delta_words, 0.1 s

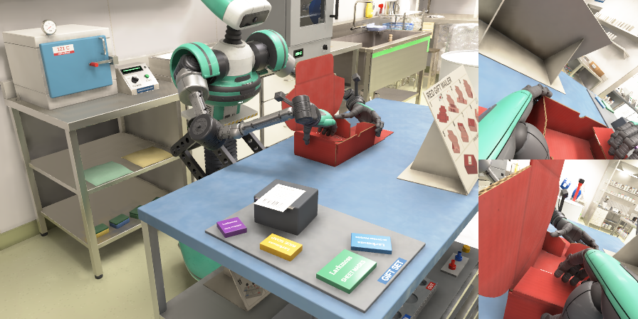R 228 495 1342, -1 89 45, 73 -30 62, 56, tips 15 11 124, 21 81 125, 4 82 125, -12 83 122, -27 83 109. L 390 497 1455, -62 19 -76, -78 -7 62, 96, tips 15 31 112, 22 -124 113, 4 -123 115, -12 -123 111, -29 -119 90. Base. Camera 1424, -1 39 92, 100 3 0

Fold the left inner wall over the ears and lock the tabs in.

R right 3 down 1 away 3 tipaway 0 close 17t500508500i500497500m500500500r500500500l500497500 L left 1 down 2 tipaway 0t498500500i497503502m500500500r500500500l500500500 B500500500
